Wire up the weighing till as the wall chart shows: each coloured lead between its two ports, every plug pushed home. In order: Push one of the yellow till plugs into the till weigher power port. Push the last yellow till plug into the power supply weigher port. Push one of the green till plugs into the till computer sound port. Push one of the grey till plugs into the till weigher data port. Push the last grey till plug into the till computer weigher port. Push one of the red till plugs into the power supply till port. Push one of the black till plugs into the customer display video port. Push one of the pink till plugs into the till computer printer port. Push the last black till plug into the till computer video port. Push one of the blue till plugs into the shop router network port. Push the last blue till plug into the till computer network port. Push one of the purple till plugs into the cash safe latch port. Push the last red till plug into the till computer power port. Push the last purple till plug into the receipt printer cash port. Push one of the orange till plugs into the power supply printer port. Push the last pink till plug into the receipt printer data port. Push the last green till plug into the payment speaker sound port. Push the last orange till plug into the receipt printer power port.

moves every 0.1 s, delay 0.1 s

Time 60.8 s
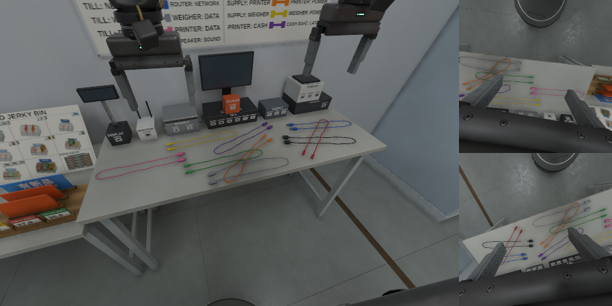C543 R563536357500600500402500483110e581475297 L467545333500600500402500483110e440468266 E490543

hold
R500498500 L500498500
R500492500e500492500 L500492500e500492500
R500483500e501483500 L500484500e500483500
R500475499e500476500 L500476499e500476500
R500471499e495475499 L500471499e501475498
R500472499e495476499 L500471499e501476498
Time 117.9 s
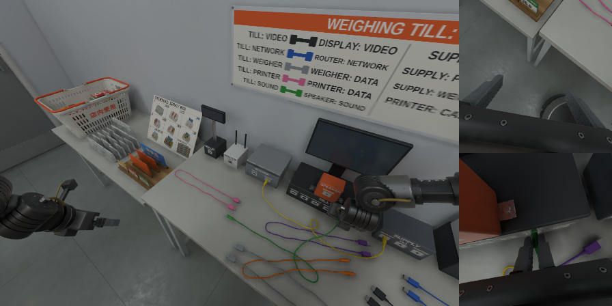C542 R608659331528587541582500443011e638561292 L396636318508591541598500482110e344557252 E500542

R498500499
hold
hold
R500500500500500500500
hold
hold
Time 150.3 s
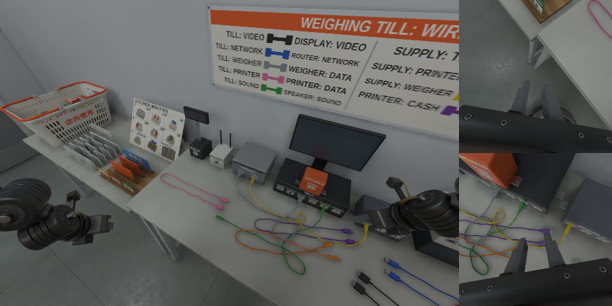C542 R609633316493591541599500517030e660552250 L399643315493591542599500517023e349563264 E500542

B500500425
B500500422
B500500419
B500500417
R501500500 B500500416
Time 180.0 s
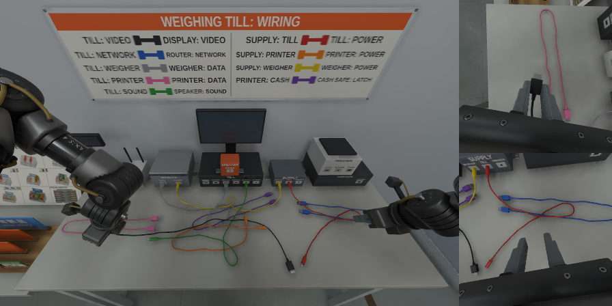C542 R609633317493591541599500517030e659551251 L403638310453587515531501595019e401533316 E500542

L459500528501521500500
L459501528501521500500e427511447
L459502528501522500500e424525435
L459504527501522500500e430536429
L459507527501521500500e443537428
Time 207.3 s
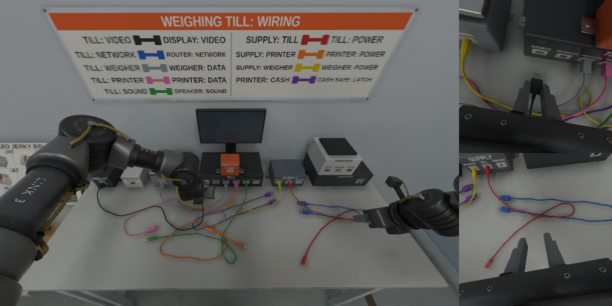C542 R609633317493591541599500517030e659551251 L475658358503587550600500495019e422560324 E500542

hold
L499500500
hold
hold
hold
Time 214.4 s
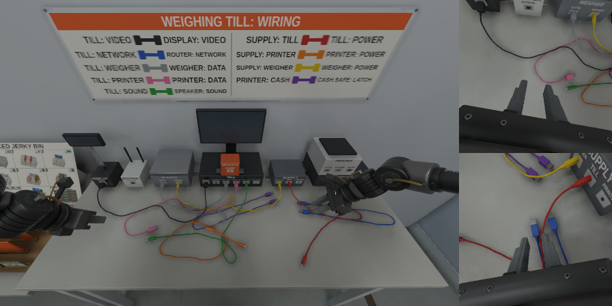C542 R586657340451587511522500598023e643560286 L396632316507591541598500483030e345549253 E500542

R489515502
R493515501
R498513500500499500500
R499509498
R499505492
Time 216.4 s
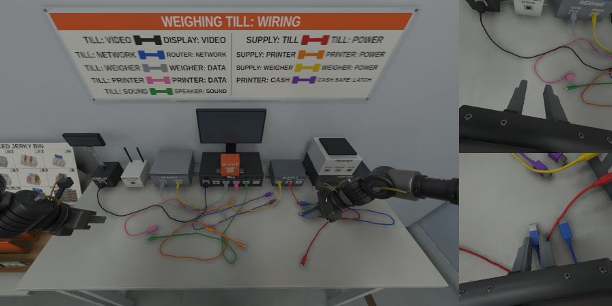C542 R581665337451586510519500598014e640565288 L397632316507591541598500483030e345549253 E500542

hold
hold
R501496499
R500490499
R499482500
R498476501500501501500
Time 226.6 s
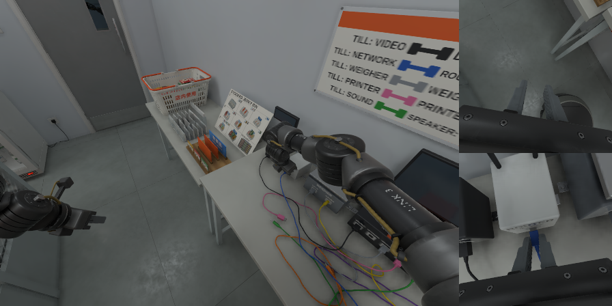C542 R572658389541587527555500416014e569572323 L397632316507591541598500483030e345549253 E500542

R510500507
R512500508
R513500509
R512500508
hold
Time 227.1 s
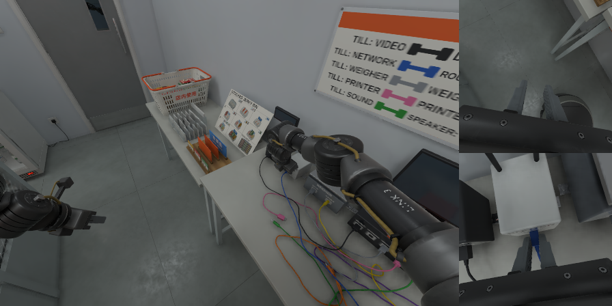C542 R574658391540588526555499417014e568572323 L397632317507591541598500483030e345549253 E500542

R507500504
R503500502
R501500501
R499500499
hold
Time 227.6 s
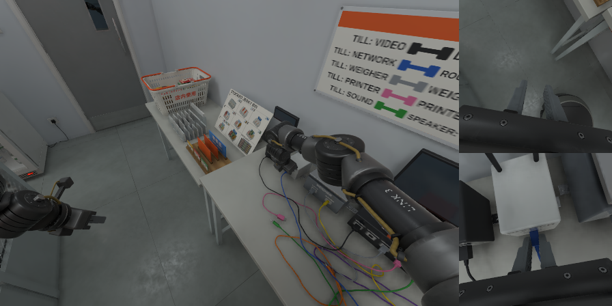C542 R573658390541587527555500416014e568572322 L396632316507591541598500483030e345549253 E500542

R499500499
hold
L500500499
R498500500
hold
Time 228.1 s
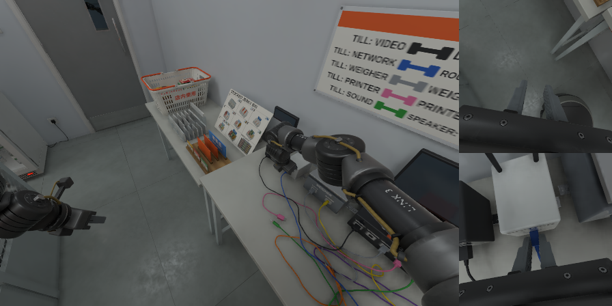C542 R573658390542587528555500416014e569572322 L396632316507591541598500483030e345549253 E500542

hold
hold
R500500500500500500500
hold
hold
hold
R500500500
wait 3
R500500500500500500511
hold
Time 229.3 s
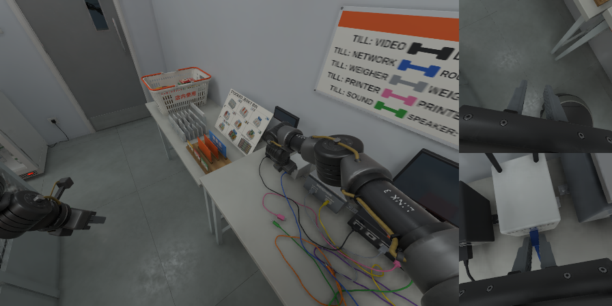C542 R573658390542586527555500416014e568572322 L396632316507591541598500483030e345549253 E500542

hold
hold
R499499499
R496495497500500501500
R491489494
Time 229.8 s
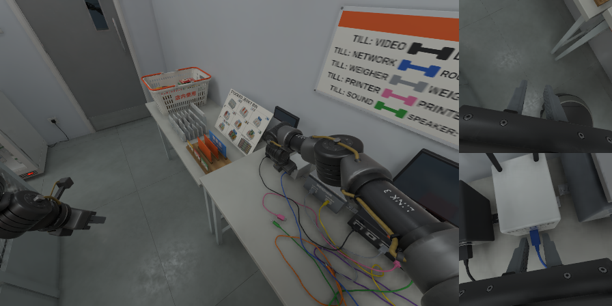C542 R573658390542586527555500416025e568572322 L396632316507591541598500483030e345549253 E500542

R486481490500502500500
R481477483500505500500
R476475475500508500500e497479503
R473479466500509500500e492475504
R471484458499510500500e487468503
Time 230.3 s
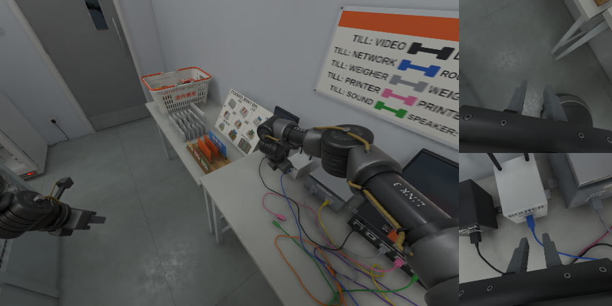C542 R564648382543587525549501413025e570566323 L396632316507591541598500483030e345549253 E500542

R473489454499510500500e483469503
R475492452499511500500e482471501
R476494452499511500500e480474500
R478495456499511500500e479479499
R481496462499510500500e479483498
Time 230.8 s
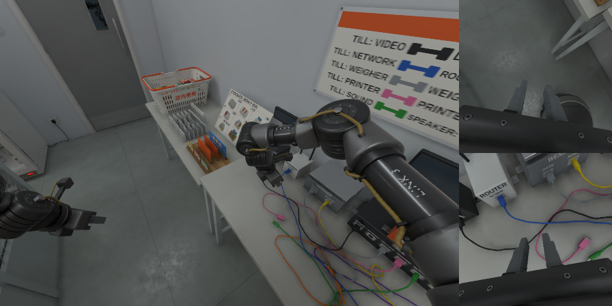C542 R551643360547587518534501406025e563551325 L396632316507591541598500483030e345549253 E500542

R485496471499509500500e483488498 L500499500
R490498479499507500500e486489498
R494499489
hold
R500500499
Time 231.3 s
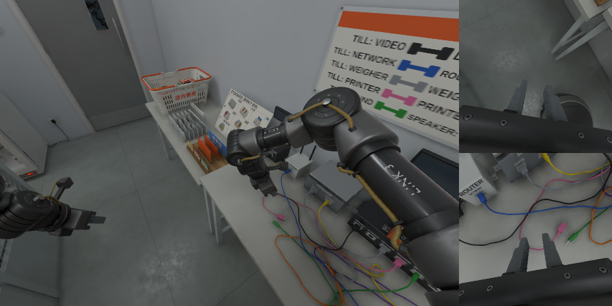C542 R545642350548587512523501403025e555545324 L396632316507591541598500483030e345549253 E500542

hold
hold
B500500496
B500500486
B500500472
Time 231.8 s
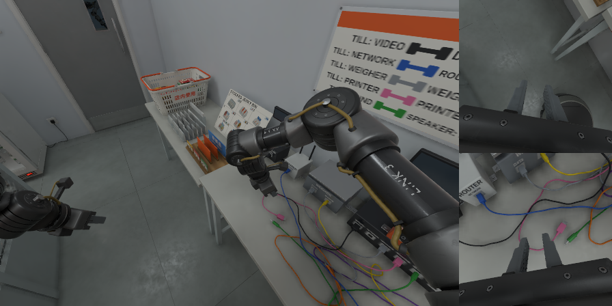C542 R545642349548587512523500403025e555545324 L396632316507591541598500483030e345549252 E500542

R502500500 L502499501 B500500458
B500500446
R503500500 L502499502 B500500437
L501500501 B500500430
L501500500 B500500425
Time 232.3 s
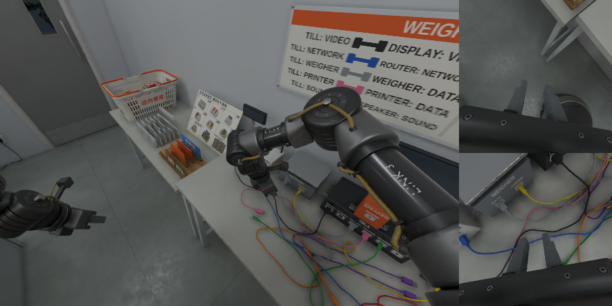C542 R546642349548587512523500403025e553545325 L397632317507591541598500483030e344549249 E500542

B500500423
R501500500 B500500424
B500500427
B500500434
B500500442
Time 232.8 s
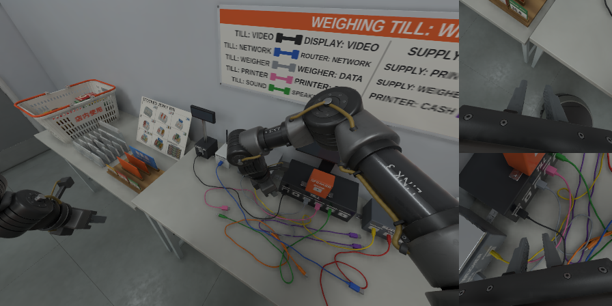C542 R546642349548587512523500403025e556545324 L397632316507591541598500483030e345549253 E500542

R499500499 B500500454
L499500499 B500500467
R498500500 B500500481
R498499500 L498500499
R498499500 L498500498
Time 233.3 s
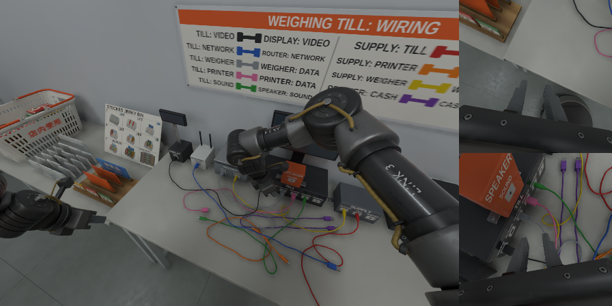C542 R545642349548587512523500403025e555545324 L396632316507591541598500483030e344549253 E500542

hold
hold
hold
R506501492500503500500e502496500
R512502483500507500500e505492500
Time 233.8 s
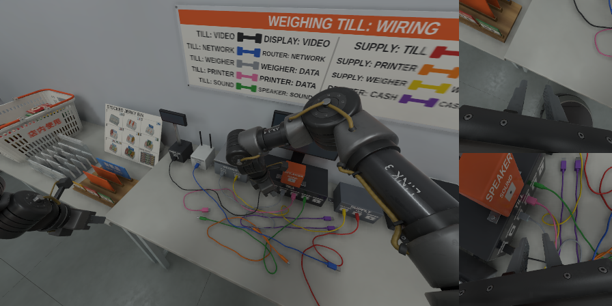C542 R545642349548587512523500403025e555545324 L396632316507591541598500483030e344549252 E500542

R519503472500510500500e509487500
R524505464500512500500e512486500
R528506458500513500500e516487500
R530507455499513500500e523495501
R531507454499513500500e528501501
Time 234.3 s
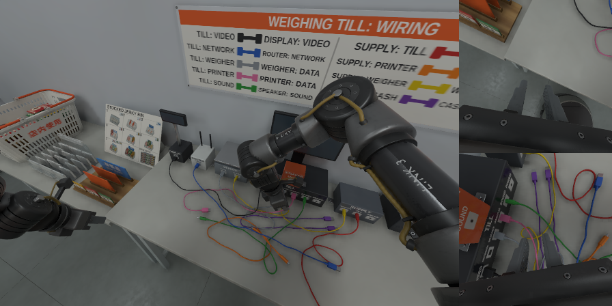C542 R556645333550587503505501400025e560540324 L396632316507591541598500483030e345549253 E500542

R531506454499514500500
R531507454499514500500
R531507453499514500500
R531508453500513500500
R530509454500513500500
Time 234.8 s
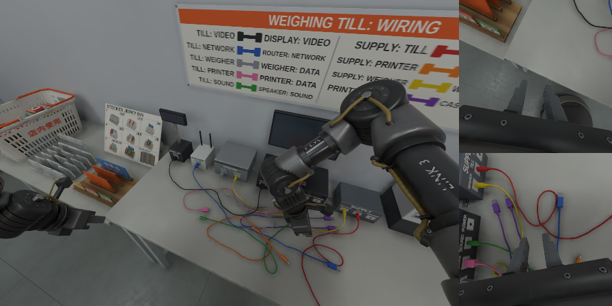C542 R571647311549587491482500402025e575542324 L396632316507591541598500483030e345549252 E500542

R527511460499513500500e526512497
R522514466499513500500e523514497
R514515478499511500500
R507516488500509500500
R502511497
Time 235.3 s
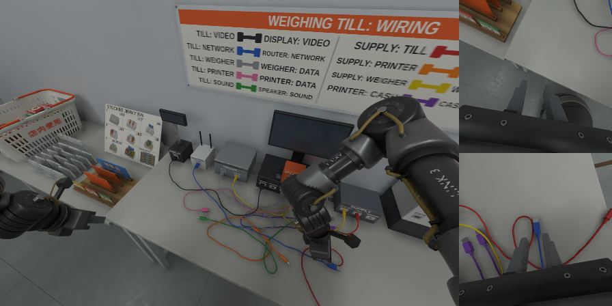C542 R581653295546587482464500407025e587549322 L396632316507591541598500483030e344549253 E500542

R500505499500502500500
hold
hold
R506504497
R512509495500501500500
R514515494
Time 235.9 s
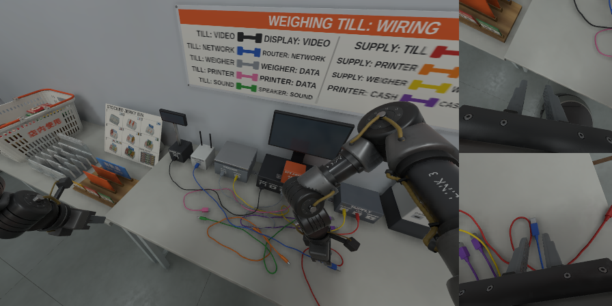C542 R582656294546587480460500408025e589552322 L396632316507591541598500483030e345549253 E500542

R511518495500502500500
R506517497
R501513498
R497507493
R494503487
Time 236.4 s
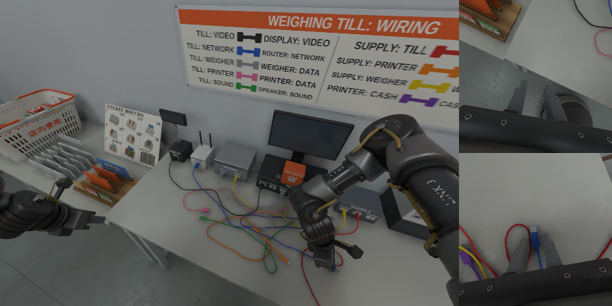C542 R586664292545587479458500409025e592559321 L396632316507591541598500483030e344549252 E500542

R495501489
R498502495500500500491
R500502501
R501502503
hold
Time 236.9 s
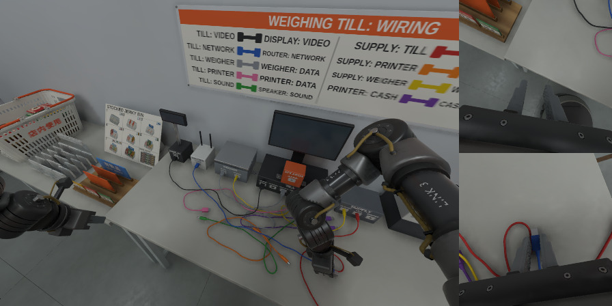C542 R585665288546587479458501409017e591561321 L396632316507591541598500483030e345549253 E500542

R501502502
hold
R501502502500500500492
R501502502500500500492
R501502501500500500492
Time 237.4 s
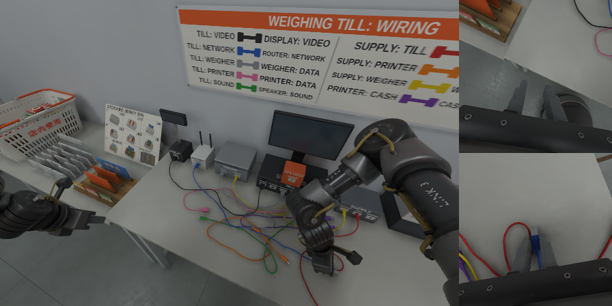C542 R585665289546586479458500409016e591561321 L396632316507591541598500483030e345549253 E500542

hold
R501502501500500501493
R501502501500500501493
R501502501500500500493
hold
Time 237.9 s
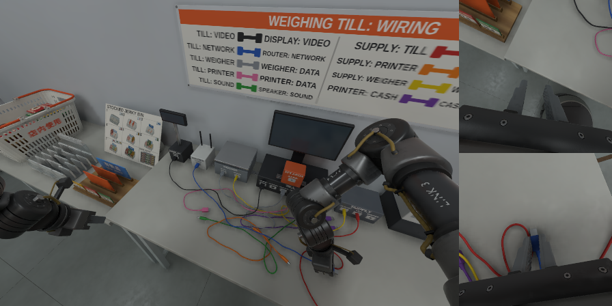C542 R585665289545587479458500409014e592561321 L396632316507591541598500483030e345549253 E500542

hold
R500500500
hold
hold
R501501501
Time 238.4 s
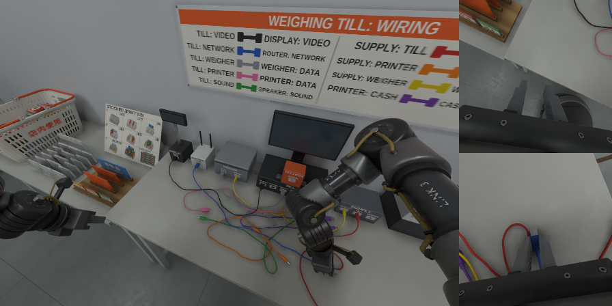C542 R585665289546586479458500409014e591561321 L396632316507591541598500483030e345549253 E500542

R500500500
hold
hold
hold
R500500500500500500510
R500500500500500500505
